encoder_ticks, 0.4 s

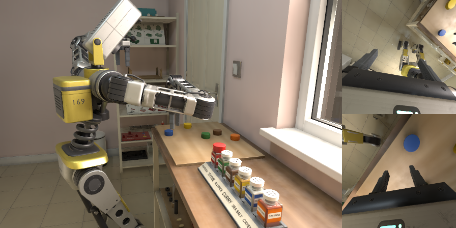R joints 74 37 -74 118 -97 102 138, 365 -115 85, -1 0 -100, 86 51 -1, 56. L joints 159 59 -114 113 -44 111 -125, 280 259 360, 0 0 -100, 0 -100 0, 110. Torso joints 407. Base. Camera -340 -1083 452, 56 79 -25, 82 -58 0
2892,2474,1211,3395,940,3205,3613,56,3855,2723,755,3337,1544,3307,630,110,407,0,0,2048

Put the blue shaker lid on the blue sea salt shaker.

2897,2332,1171,3299,900,3190,3518,56,3855,2723,755,3338,1545,3306,631,110,407,0,0,2048
